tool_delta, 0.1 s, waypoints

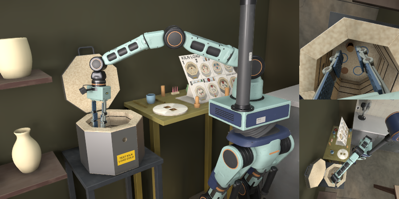R -256 435 1124, -7 99 -11, -86 -1 52, 35. Base. Camera 1370, -1 28 96, 100 5 0

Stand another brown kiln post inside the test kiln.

R493497449500501502514 B500501500
